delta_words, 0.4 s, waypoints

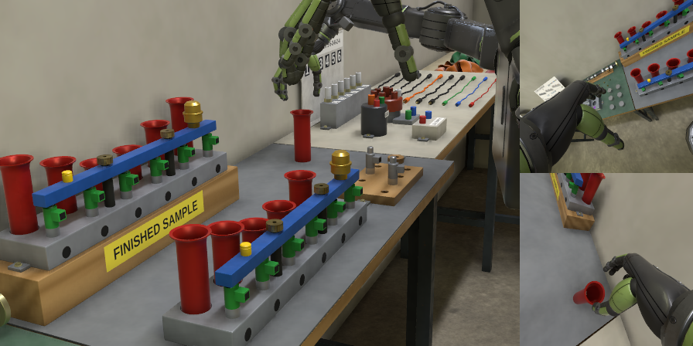R 84 344 1707, -1 100 -1, -95 -1 -30, 69, tips 15 5 124, 24 89 126, 6 89 125, -10 41 66, -22 39 59. L 89 123 718, 0 100 0, 97 0 -24, 96, tips 15 12 123, 21 -106 124, 4 -106 125, -13 -107 122, -28 -104 102. Base. Camera 519, -1 30 95, 100 4 0

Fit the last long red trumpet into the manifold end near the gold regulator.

R right 2 down 12 away 8 tipaway 0 close 1t500500500m500499500l500500500 L right 0 tipaway 0 B500500500
